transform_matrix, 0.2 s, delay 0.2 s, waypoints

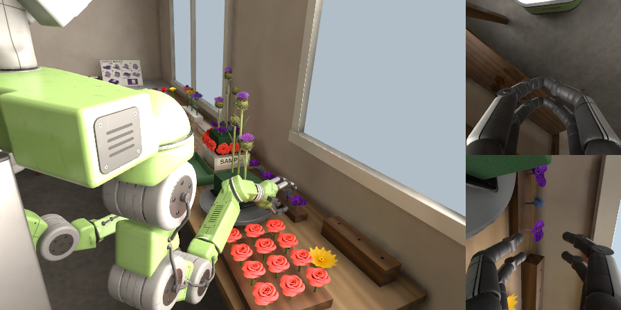R 682 -303 973, 80 -47 -38, 32 -20 92, 62, tips 19 -39 146, 18 39 147, -18 39 147, -18 -39 147. L 466 55 703, 13 -19 -97, 6 98 -19, 0, tips 18 7 146, 18 -6 146, -18 -6 146, -18 7 146. Base. Camera -257 -477 1530, 85 35 -40, 40 -92 4
right matrix: 0.509 0.325 0.797 0.682 0.861 -0.201 -0.468 -0.303 0.008 0.924 -0.382 0.973; gripper: 0.062; thumb: 0.019 -0.039 0.146; index: 0.018 0.039 0.147; middle: -0.018 0.039 0.147; ring: -0.018 -0.039 0.147
left matrix: -0.990 0.061 0.129 0.466 0.035 0.980 -0.194 0.055 -0.138 -0.187 -0.973 0.703; gripper: 0.000; thumb: 0.018 0.007 0.146; index: 0.018 -0.006 0.146; middle: -0.018 -0.006 0.146; ring: -0.018 0.007 0.146
base: 0.000 0.000 0.000

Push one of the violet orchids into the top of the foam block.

right matrix: 0.456 0.361 0.814 0.697 0.890 -0.185 -0.416 -0.322 0.001 0.914 -0.406 0.958
left matrix: -0.990 0.060 0.125 0.466 0.034 0.979 -0.201 0.056 -0.134 -0.195 -0.972 0.703; thumb: 0.018 0.005 0.145; index: 0.018 -0.003 0.145; middle: -0.018 -0.003 0.144; ring: -0.018 0.003 0.144
